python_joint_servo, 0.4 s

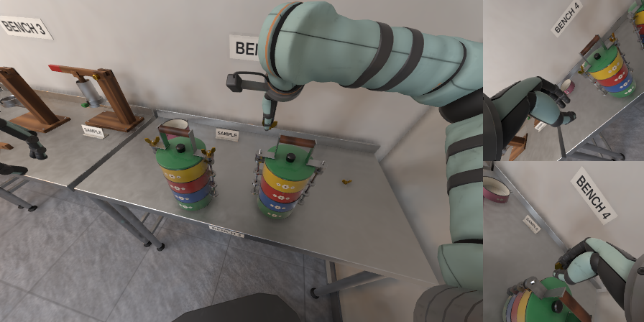R joints 109 66 -67 119 123 -127 140, 476 -154 309, 1 0 -100, 93 -36 1, 4, tips 13 31 104, 18 45 105, 4 50 105. L joints 55 123 -26 130 127 -50 29, 414 287 320, 16 -8 -98, -89 42 -18, 18, tips 13 -24 104, 18 -54 105, 4 -54 105. Torso joints 218. Base. Camera 158 -17 523, 68 -17 -71, -21 -98 3
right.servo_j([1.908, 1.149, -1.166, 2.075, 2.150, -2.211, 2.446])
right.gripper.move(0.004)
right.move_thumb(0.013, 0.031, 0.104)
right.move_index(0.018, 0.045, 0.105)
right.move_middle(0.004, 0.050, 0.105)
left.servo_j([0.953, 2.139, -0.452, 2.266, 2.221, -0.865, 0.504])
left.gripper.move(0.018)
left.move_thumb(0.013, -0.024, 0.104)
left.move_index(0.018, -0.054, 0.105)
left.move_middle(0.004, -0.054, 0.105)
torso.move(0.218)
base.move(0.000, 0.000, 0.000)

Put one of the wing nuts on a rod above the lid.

right.servo_j([1.869, 1.101, -1.217, 2.149, 2.076, -2.169, 2.531])
right.gripper.move(0.000)
right.move_thumb(0.013, 0.041, 0.101)
right.move_index(0.017, 0.039, 0.103)
right.move_middle(0.004, 0.045, 0.103)
left.servo_j([0.954, 2.141, -0.454, 2.266, 2.223, -0.863, 0.502])
